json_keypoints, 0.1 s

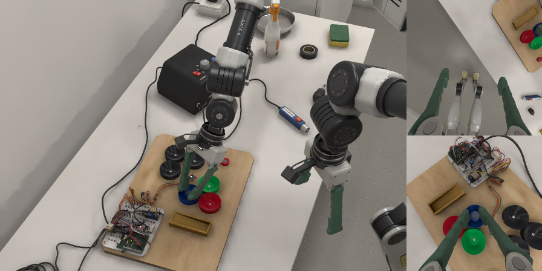R 709 -275 40, 46 17 -87, 35 -94 0, 24. L 513 10 240, 0 0 -100, 0 -100 0, 124. Camera 963 550 1169, -23 -64 -73, -93 37 -3
{"right": {"points": [653.9, -295.2, 144.6, 701.3, -254.4, 39.8, 716.5, -295.5, 39.9]}, "left": {"points": [512.7, 10.0, 360.3, 512.6, -62.3, 240.5, 512.6, 81.7, 240.1]}}

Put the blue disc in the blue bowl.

{"right": {"points": [653.8, -294.8, 143.7, 699.7, -249.5, 38.9, 718.2, -300.2, 39.0]}, "left": {"points": [512.8, 9.9, 360.2, 512.7, -62.3, 240.4, 512.7, 81.7, 240.1]}}
